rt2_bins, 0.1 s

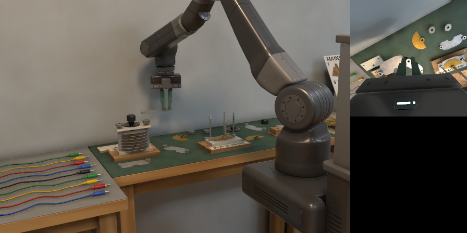R 629 166 134, 0 0 -100, -35 -94 0, 13. Base. Camera -826 749 494, 89 -38 -25, -40 -92 -3

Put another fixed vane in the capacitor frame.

0 118 115 134 128 128 128 255 128 128 128
